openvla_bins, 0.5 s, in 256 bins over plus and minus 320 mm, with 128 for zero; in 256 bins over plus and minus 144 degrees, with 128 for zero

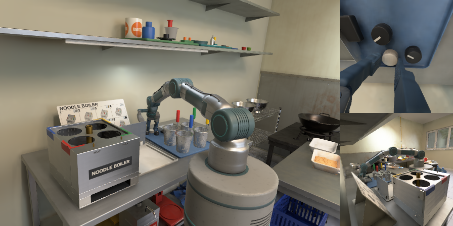R -154 122 1660, -18 81 56, -94 3 -35, 36. Base. Camera 602, 6 -96 -27

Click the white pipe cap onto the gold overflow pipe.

131 105 112 128 126 127 74 128 128 128
